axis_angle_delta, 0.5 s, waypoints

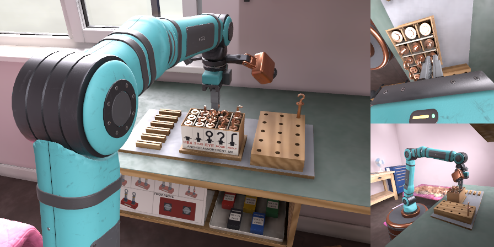R 768 -115 134, 0 0 -100, 100 -9 0, 6. Base. Camera -90 -241 613, 82 21 -53, 21 -98 -6

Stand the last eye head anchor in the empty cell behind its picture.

position: 0.0 0.1 -0.5; gripper: 2.2
base: 0.0 0.0 0.0
